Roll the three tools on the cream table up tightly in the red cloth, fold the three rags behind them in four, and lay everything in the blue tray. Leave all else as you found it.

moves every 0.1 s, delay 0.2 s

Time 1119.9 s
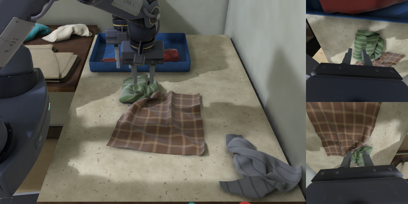C536 R492625445500597522400500499036e459527373 L477636483500596473600500499024e418532521

R496499504501501500500
L499499500500500500493
hold
L500499499500500500497
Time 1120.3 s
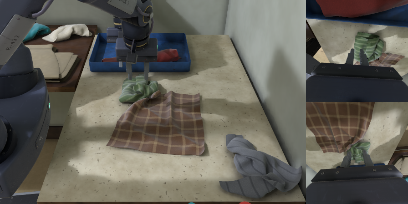C536 R490624449500597525400500501036e459527374 L477636485500595470600500499010e417533522

hold
L499499499500500500497
R499500498
L499499498
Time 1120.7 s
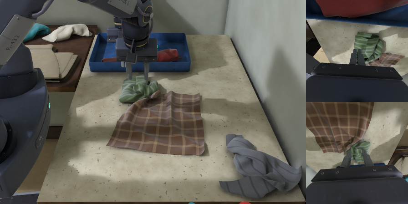C536 R490624449500597525400500501036e459527374 L477636485500595470600500499000e418533522

R500500498
hold
hold
R499499499
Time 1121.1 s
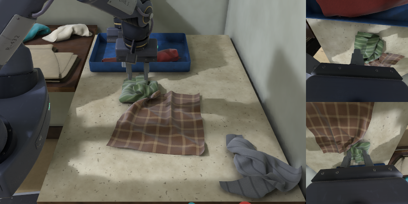C536 R490625448500597525400500501036e459527374 L477636485500595470600500499000e418533522

R498500500500500500497
R497501501 L499500499
R495503505501500500500 L499502499
R492505508502500500497 L499504498
R489508512 L500506498
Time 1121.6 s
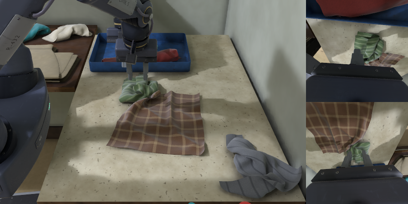C536 R489625449500597525400500501033e459527375 L477636485500595470600500499000e418533522

R488510514502500500497 L500508497501500500500
R487511516 L500509497
R487511516502500500497 L500508497
R487512515 L499508498
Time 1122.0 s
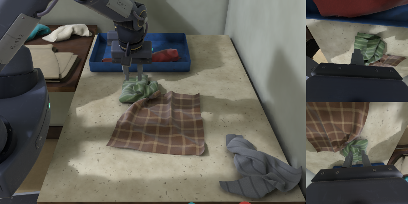C536 R485630455500596527400500501027e460528380 L477640484500596471600500499000e420534523

R488513514502500500497 L499508498
R490515512 L500509497
R494517509501500500497 L500510497
R496520508 L499511497
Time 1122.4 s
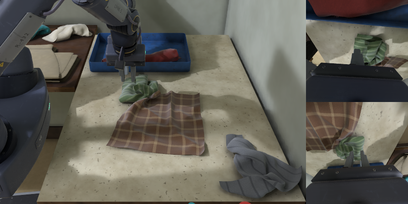C536 R480635461500596529400499501021e460531386 L477643483500596471600500499000e422536523

R498521506501500499497 L499511498
R499521505 L499511498
R500519504500500500497 L499510498
R500515503 L499507498
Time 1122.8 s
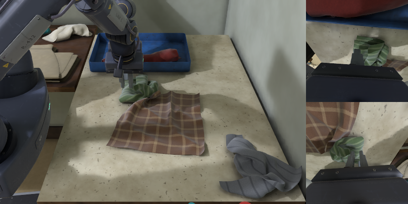C536 R479644465500595530400500501015e462535391 L477648483500596471600500499000e425539524

R499509501500500500497 L500504498
R499504500 L499502498
R499502499500500500497
hold
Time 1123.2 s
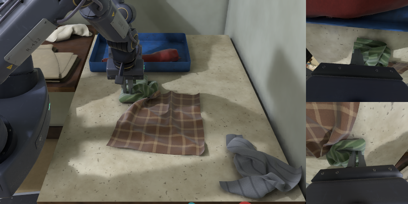C536 R480649466500596530400500501007e464538394 L477651482500596471600500499000e427540524

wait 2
L500500499
L500501499
L499502499
L499502498
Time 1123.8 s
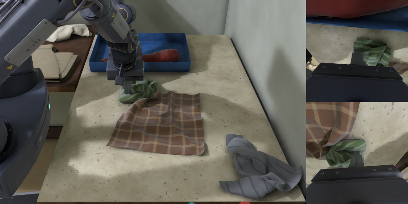C536 R480649466500596529400500501000e464539394 L477651482500596471600500499000e427541525

L499502498
hold
L499502499
hold
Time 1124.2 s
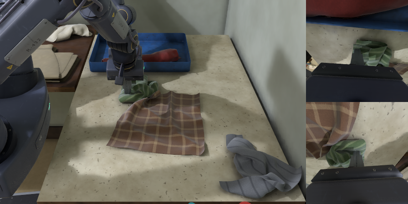C536 R480649466500596529400500501000e464539394 L477652482500596471600500499000e427541525

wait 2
L498502499
L496502499
L492502499
R500499500 L489503500
L486503501
R501499499 L484503501
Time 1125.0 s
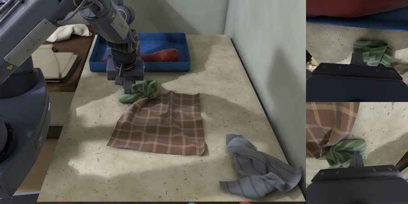C536 R480649466500596529400500501000e464539394 L475652482500596471600499499000e426540525

R501499499501500499500 L484503501
R501499499 L484504501
L484504501
R501499499 L483504501
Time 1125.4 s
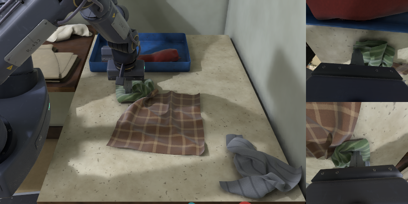C536 R480649466501595530400500501000e464539394 L470652483501596471600499499000e423538525

R502499499 L483504502
R502499499 L482504501
R502500499 L483504501
L483504501
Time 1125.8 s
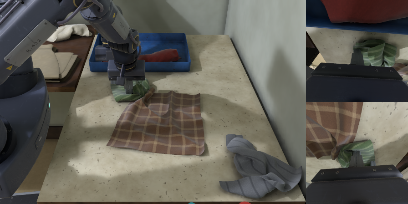C536 R481649466501595530400500501000e464539394 L465652483501596471600499499000e419536525

R502499499 L483504502
R502499499 L482504501
R502499498 L483504501
R501500498 L484504501
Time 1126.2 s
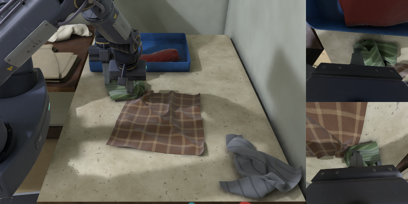C536 R482649466501595530400500501000e465539393 L459652484501596471600499499000e416535525

R502499498 L484504501
L486504501
R501499499 L489504501
L492504501
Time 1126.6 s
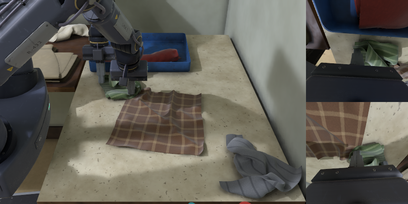C536 R483649465501595530400500501000e465540393 L454652485501596471600499499000e413533525

L494504500
hold
hold
hold
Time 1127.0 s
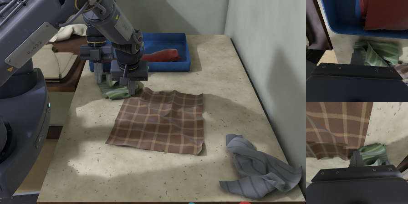C536 R483649465501595530400500501000e465540393 L453652485501596471600499499000e412533525

R500501500
R500503500499500500500
R500505500
R499504500
R499503499
R499501499
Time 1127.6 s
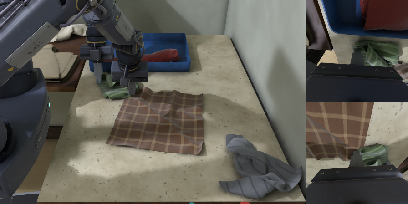C536 R483651466500596529400500501000e465541394 L453652485501596471600499499000e412533525

hold
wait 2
R499501499
R499502500
hold
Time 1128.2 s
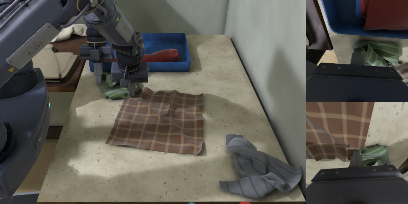C536 R483651466500596529400500501000e466541394 L453652485501596471600499499000e412533525

R500500500
R500500499
hold
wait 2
R500501500 L497502499500500501536
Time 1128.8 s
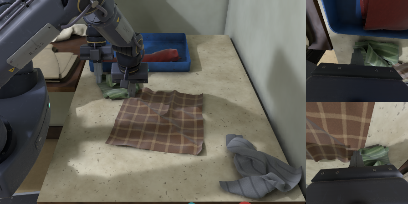C536 R483652466500596529400500501000e466541395 L453652485501596471600499499000e412533525

L496499500
R499501500 L496492500
L497485500
R499502499500499500500 L499480500500498501500
L500478501501497502500
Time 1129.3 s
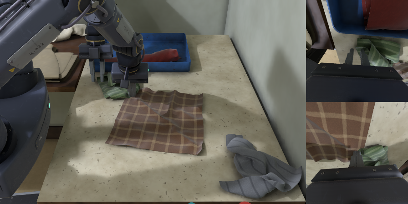C536 R483652466500596529400500501000e466542395 L452649485500596471600500499035e409530523

L504476502502495502500
L506477503503492502500
L509477504504490503500
L510478504504489503500
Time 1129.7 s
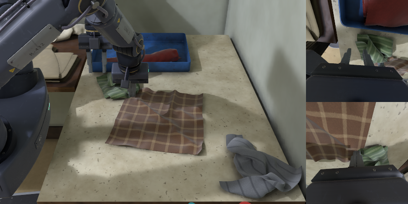C536 R483652466500596529400500500000e466542394 L453640486499596473600502507036e405524518

L510479504504489503500
L509482503504490502500
R499503499 L506487502503493502500
L503492501502496501500
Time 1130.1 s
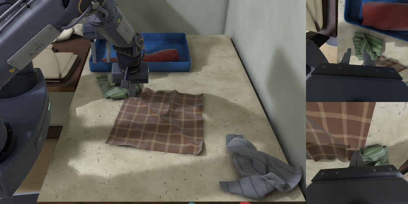C536 R483652466500596529400500500000e466542394 L458631488499598479597506523036e403520512

R499502499
L500499499500499500500
hold
L499499499
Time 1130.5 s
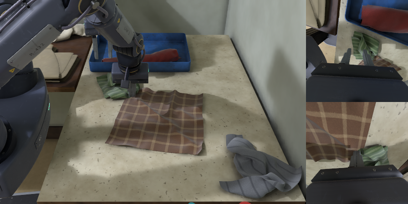C536 R483652466500596529400500500000e466542394 L458630489499598480596506526036e403519511

L499499499500500500504
L500501498500501500500
L501503497499502499500
L503506494499503499500
L505509491499504499500
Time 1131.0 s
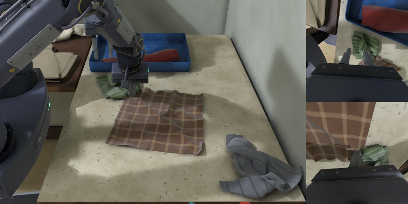C536 R483652466500596529400500500000e466542394 L459630488499598480597506525040e403519512

L507512489498506498500
L507513488498507498500
L507512489498506498500
L506510490498505498500
